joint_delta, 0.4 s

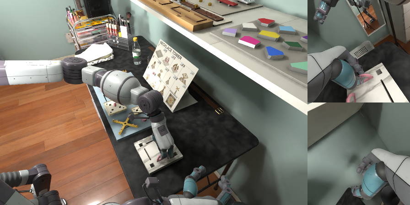R joints 39 21 46 121 33 -66 67, 648 -641 996, 90 31 -31, 32 -95 0, 45, tips 21 26 153, 30 91 154, 6 91 154. L joints 106 -6 -85 69 89 -55 -31, 666 -404 803, 4 -4 -100, 15 99 -3, 0, tips 22 -47 153, 34 -67 155, 9 -68 154. Torso joints 360. Base. Camera 372 -719 1540, 44 57 -70, 78 -63 -2

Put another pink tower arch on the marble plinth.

R500500500500500500500499t500500500i500500500m500500500 L493495501486505498489501t502484495i498509497m499506497 B500500500
